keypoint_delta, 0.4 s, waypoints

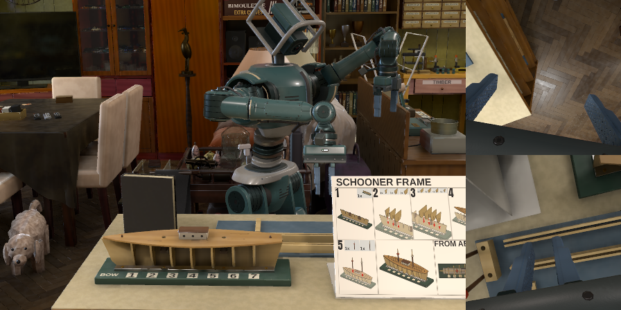R 238 479 1469, -2 96 -29, -100 0 6, 24. L 518 350 1942, 0 100 0, 64 0 77, 110. Base. Camera 667, 0 25 97, 100 2 0

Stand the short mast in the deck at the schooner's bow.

R641494554501495484501495485 L500500500 B500500500
